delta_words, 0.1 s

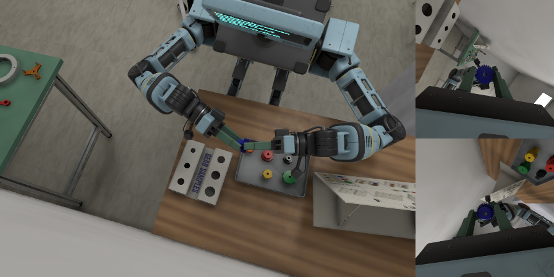R 61 758 287, 79 22 -57, 22 77 60, 42. L 92 758 276, -99 13 2, -13 -94 -33, 40. Base. Camera 1792, -3 93 37, 100 3 0

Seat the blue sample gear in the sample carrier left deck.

R left 8 away 3 L right 4 near 1 tipaway 0 close 10 B500500500
